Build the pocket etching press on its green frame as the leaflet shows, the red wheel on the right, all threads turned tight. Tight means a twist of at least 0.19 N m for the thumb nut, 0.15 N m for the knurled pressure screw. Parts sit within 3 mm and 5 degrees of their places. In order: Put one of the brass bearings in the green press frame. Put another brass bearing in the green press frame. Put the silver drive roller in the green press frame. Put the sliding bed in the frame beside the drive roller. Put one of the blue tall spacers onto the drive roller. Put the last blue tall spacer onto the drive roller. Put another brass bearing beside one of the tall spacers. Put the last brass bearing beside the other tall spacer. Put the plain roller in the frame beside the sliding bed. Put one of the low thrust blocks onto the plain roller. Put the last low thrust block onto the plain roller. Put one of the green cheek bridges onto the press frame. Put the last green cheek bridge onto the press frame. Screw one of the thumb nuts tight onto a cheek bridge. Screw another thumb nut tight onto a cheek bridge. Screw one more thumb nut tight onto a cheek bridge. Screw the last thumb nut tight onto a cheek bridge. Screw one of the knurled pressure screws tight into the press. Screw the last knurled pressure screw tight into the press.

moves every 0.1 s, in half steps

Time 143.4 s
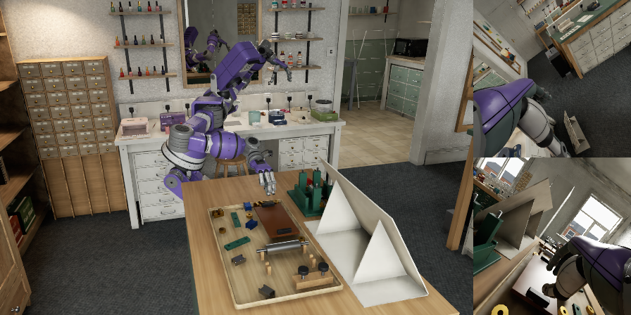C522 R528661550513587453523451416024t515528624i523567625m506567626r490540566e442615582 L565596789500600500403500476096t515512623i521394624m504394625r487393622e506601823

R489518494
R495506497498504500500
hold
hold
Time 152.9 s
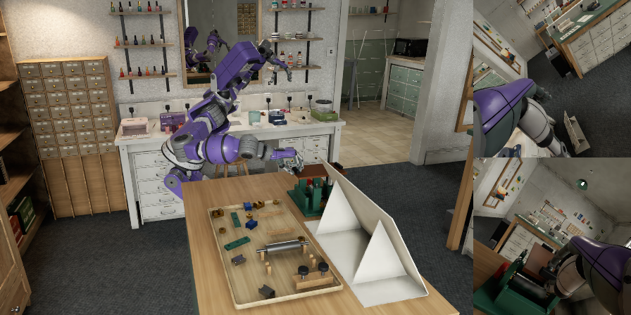C522 R554644561548587511585451518011t514534624i524559625m505560626r490538559e445625581 L565596789500600500403500476096t515512623i521394624m504394625r487393622e506601823

R500520500
hold
hold
hold
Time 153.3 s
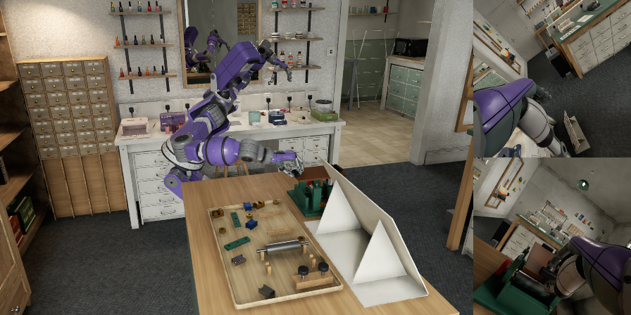C522 R554646561548587511585451518011t514534624i524559625m505560626r490538559e446626581 L565596789500600500403500476096t515512623i521394624m504394625r487393622e506601823

R498502502501506496500
R498504502501510494500
R498512502501510496500
R498522502504506497500
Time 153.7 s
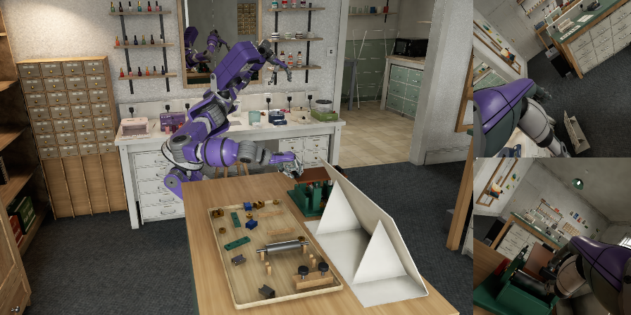C522 R554647561551586508585449513011t514534624i524559625m505560626r490538559e443627582 L565596789500600500403500476096t515512623i521394624m504394625r487393622e506601823

R498530502506502499500
R500530500506500499500
R500532498506500501500
R500532500506500501500
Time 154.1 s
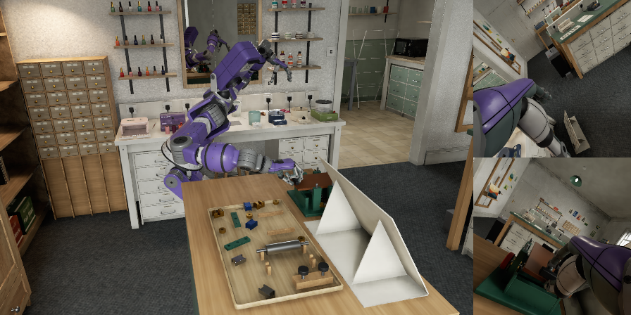C522 R554656561550586512586449510011t514534624i524559625m505560626r490538559e443628583 L565596789500600500403500476096t515512623i521394624m504394625r487393622e506601823

R500530502506500501500
R500528500e505496497
R500520500502500500500
R498512500
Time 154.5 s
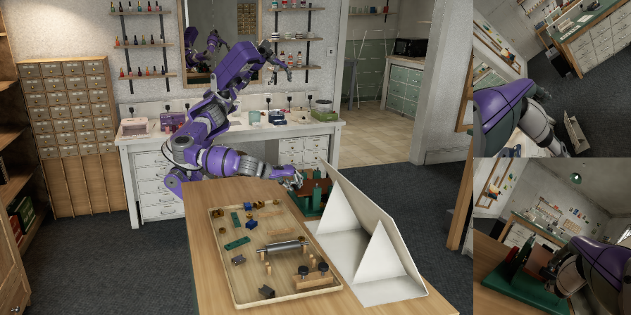C522 R554661561549586514586450509011t514534624i524559625m505560626r490538559e444628582 L565596789500600500403500476096t515512623i521394624m504394625r487393622e506601823

R498508500
R500508500
R500504498
R501500496502502498500
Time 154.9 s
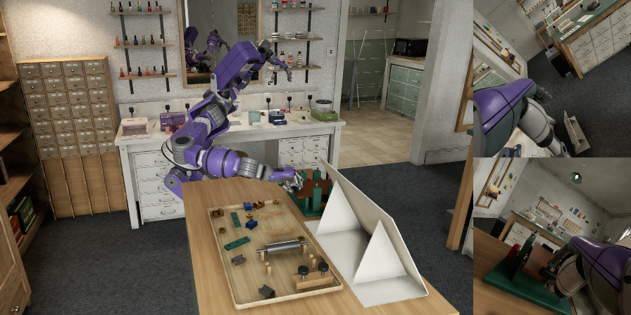C522 R554663561549586514586450509011t514534624i524559625m505560626r490538559e444628582 L565596789500600500403500476096t515512623i521394624m504394625r487393622e506601823

hold
R502498498500502498500
R500500500495500497500
R498502502491500496500
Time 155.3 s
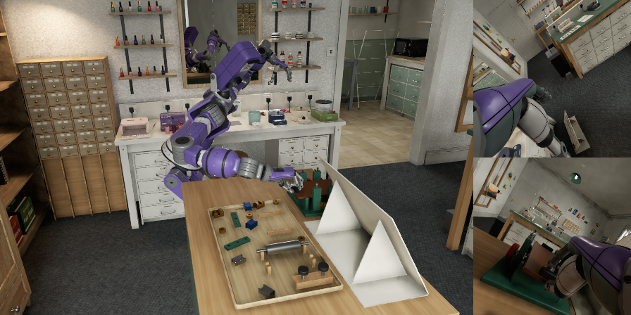C522 R554663561550586512586449509011t514534624i524559625m505560626r490538559e444628582 L565596789500600500403500476096t515512623i521394624m504394625r487393622e506601823

R498504502489500496500
R498504502489500496500
R498502502
R498500502498498498500
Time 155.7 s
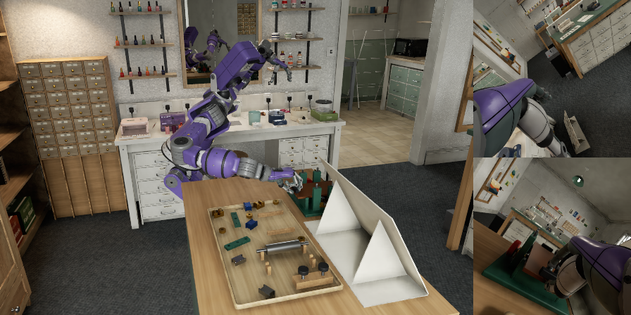C522 R554664561551586507585449512011t514534624i524559625m505560626r490538559e443629583 L565596789500600500403500476096t515512623i521394624m504394625r487393622e506601823

R498500502500498498500
hold
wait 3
R498498498
hold
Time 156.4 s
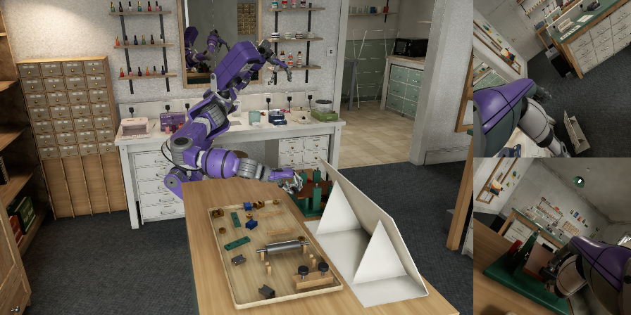C522 R554664561551586507585449513011t514534624i524559625m505560626r490538559e443629583 L565596789500600500403500476096t515512623i521394624m504394625r487393622e506601823

hold
R498498500
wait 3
R500498500500500500500t502515495i498491497m500491496
Rt501500500i500499500m500499500
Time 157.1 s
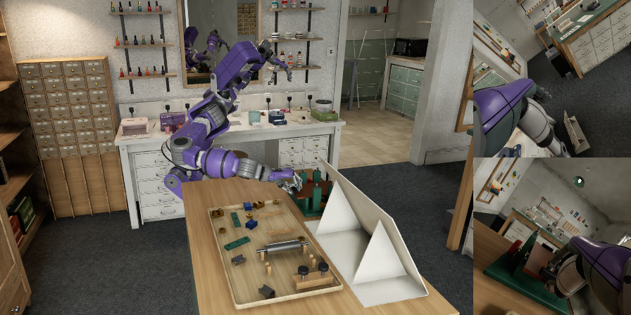C522 R553664561551586507585449513011t513534624i524559625m505560626r490538559e443629583 L565596789500600500403500476096t515512623i521394624m504394625r487393622e506601823

R500496500t500499500i500501500m500501500
Rt500499500i500502500m500502500
Rt500499499i500502499m500502499
R498498500t500499499i500502499m500503499
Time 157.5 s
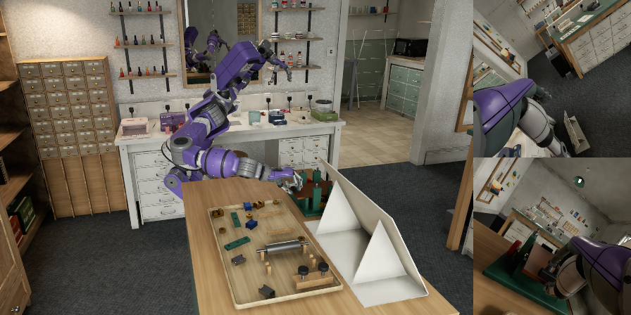C522 R553664561551586507585449513017t513530624i524561625m505563626r490538559e443629583 L565596789500600500403500476096t515512623i521394624m504394625r487393622e506601823

Rt501496500i500505500m500505499r500501503
R500500500m501503500r500501504
R500498500t501498501r500501505
R500486500m501500500r500501504
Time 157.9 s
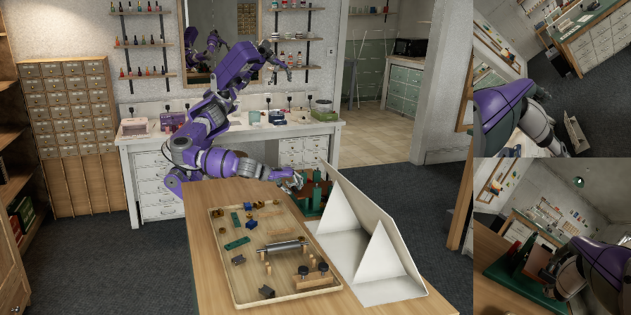C522 R553663561551586507585448513025t514527624i524566625m506567626r490539563e442629583 L565596789500600500403500476096t515512623i521394624m504394625r487393622e506601823

R500474500
R500472502
R500476502
R500486500r500500501
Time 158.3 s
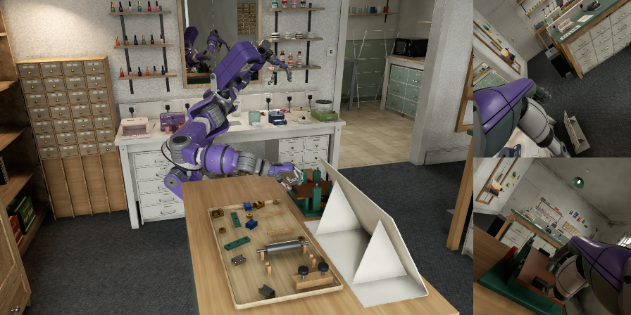C522 R553658561551586507585448513024t514527625i524566625m506566626r490540565e442627583 L565596789500600500403500476096t515512623i521394624m504394625r487393622e506601823

hold
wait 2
Rt500499500i499502500m500499499
R500498500t500491501i498512502m499492494
Rt500477502i497526502m499479476
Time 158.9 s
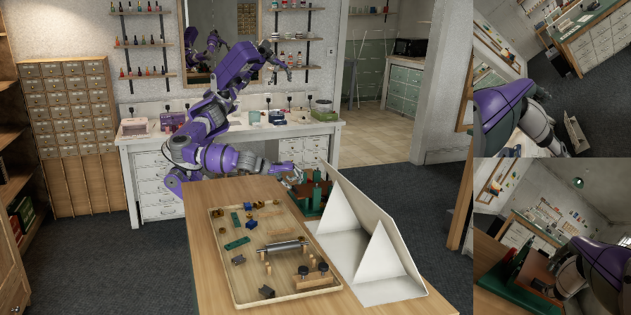C522 R553657561551586507585448513027t514525625i523570626m506563623r490540566e442627583 L565596789500600500403500476096t515512623i521394624m504394625r487393622e506601823

R500500500t501467499i495531499m500479461
Rt501471497i495525496m501488461
Ri495514496m501498476
Rm500501490
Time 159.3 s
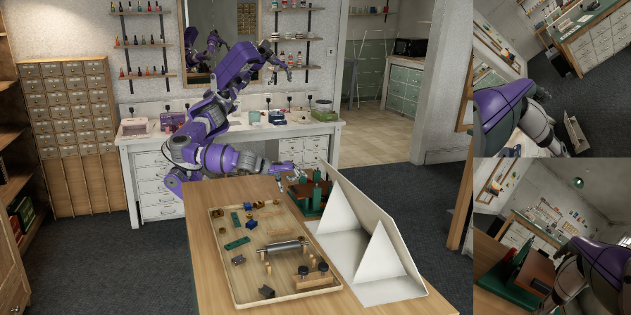C522 R553657561551586507585448513069t515490624i517604624m506543578r490540566e442627583 L565596789500600500403500476096t515512623i521394624m504394625r487393622e506601823

Rm500501496
Ri499500500
hold
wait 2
R497478496500502502500t500506502i500498501
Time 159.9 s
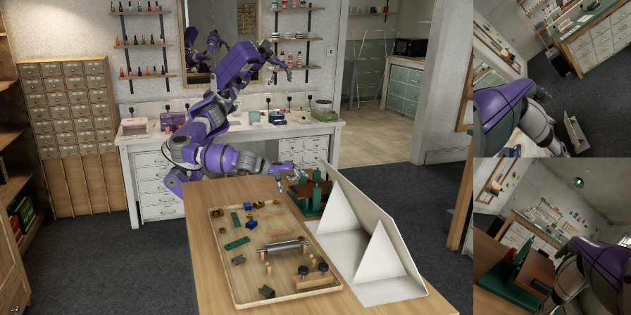C522 R553657561551586507585448513072t515488623i515606624m506544574r490540566e442627583 L565596789500600500403500476096t515512623i521394624m504394625r487393622e506601823

R490460490497506505500t500512502i500493502
R466472472491522514500t500514501i500489502
R441496451486538521500t500510500i500488501
R428510437483546526500t500508499e452460516
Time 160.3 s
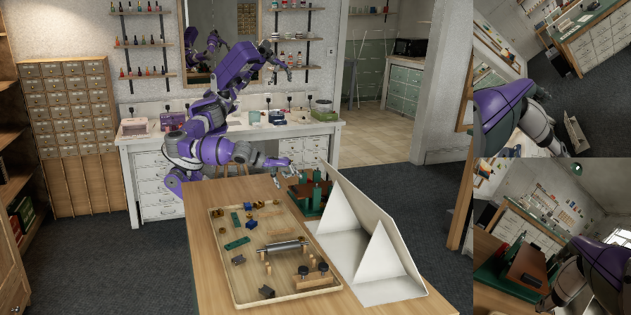C522 R546653555543590495590457502051t516503625i515592627m506544574r490540566e436621584 L565596789500600500403500476096t515512623i521394624m504394625r487393622e506601823

R428518435481546528500t500510499
R429522433484548530500t500512500i500495499
R429524433486548531500t500512500i500492499
R429526433488546531500t500510500i500491499e496480503
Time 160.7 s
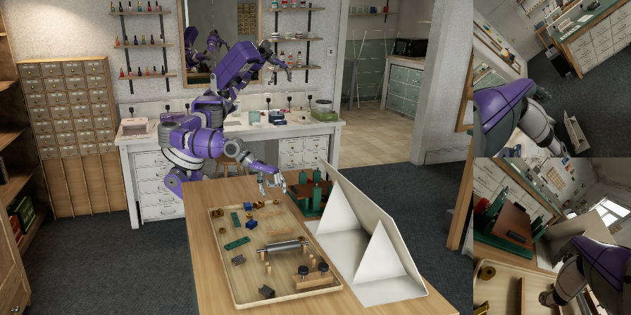C522 R529657539516595473593476473034t515516625i515585626m506544574r490540566e430612587 L565596789500600500403500476096t515512623i521394624m504394625r487393622e506600823

R431528432490546533500t500508500i500489500e507492496
R433528432494546532500t500501500i500489500e518494490
R438526437496544531500t500501500i500495500e526492487
R452522453497534525500t500498500i500498500e526500487
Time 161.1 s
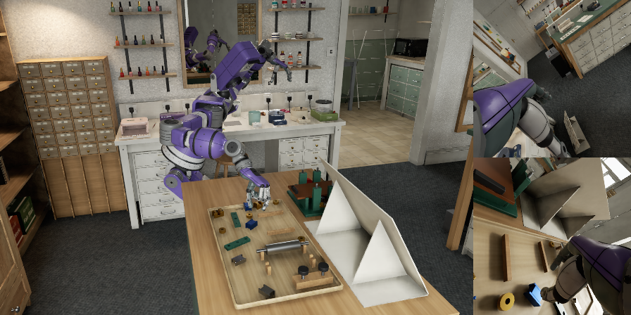C522 R514663525485594468583494445022t515521624i515573625m506544574r490540566e433610585 L565596789500600500403500476096t515512623i521394624m504394625r487393622e506601823

R467516466495524517500t500508499i500493499m500500499r500501499
R482510483498512509500t500501500i500498500m500500501r500501500
Rt500507499i500494499m500499500
Rt500498500i500501500m500500501
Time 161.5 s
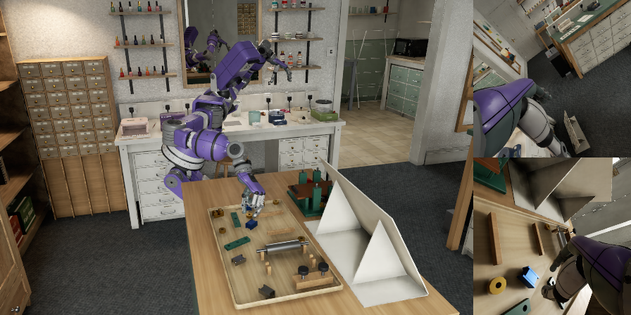C522 R509665520474592469577500436015t515526624i515568625m506543574r490541566e436610584 L565596789500600500403500476096t515512623i521394624m504394625r487393622e506600823

hold
R500502500r500499500
R502516500
R502532500500502500500
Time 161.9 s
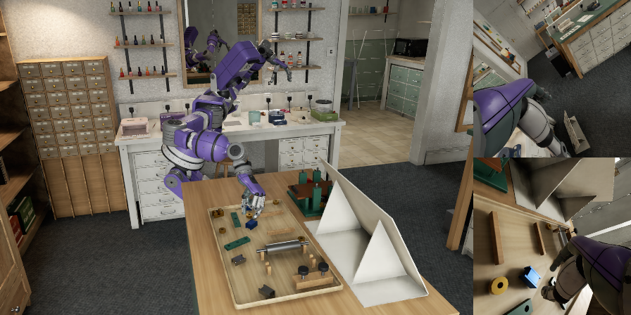C522 R509667520474592469577500436019t515523624i516570625m506544574r490540566e436610584 L565596789500600500403500476096t515512623i521394624m504394625r487393622e506600823

R500538500
R500536500
R500534500
R500528500
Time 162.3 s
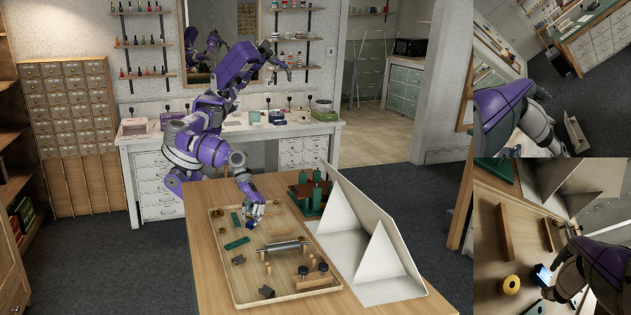C522 R509675520474591469576500435019t515523624i516570625m506544574r490540566e438611583 L565596789500600500403500476096t515512623i521394624m504394625r487393622e506600823

R500516500
hold
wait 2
Rt500505500i500497500
hold
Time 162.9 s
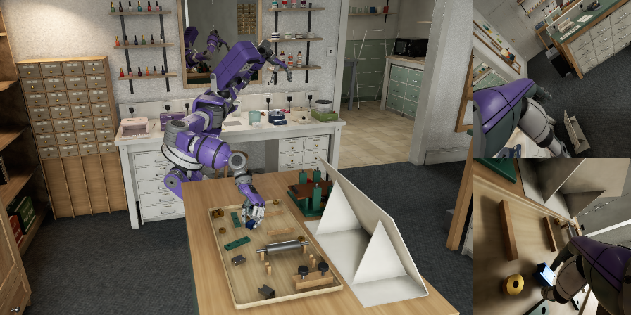C522 R509676520474591469576500435018t515524624i516570625m506544574r490540566e438611583 L565596789500600500403500476096t515512623i521394624m504394625r487393622e506600823

hold
Rt499503500i499497500
Rt499503500
Rt500503500i500496500
Rt501507498i501493498m500500499
